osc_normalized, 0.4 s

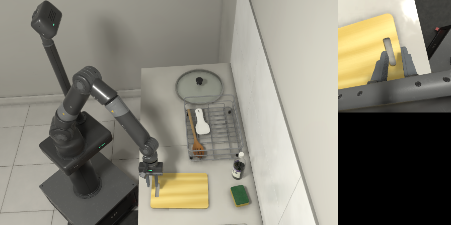R 590 110 70, 23 -26 -94, -75 -66 0, 27. Camera 1271 -373 1630, -46 43 -78, 73 68 -6

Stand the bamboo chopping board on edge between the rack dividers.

[-0.007, 0.005, -0.290, 0.000, 0.000, 0.000, 0.48]
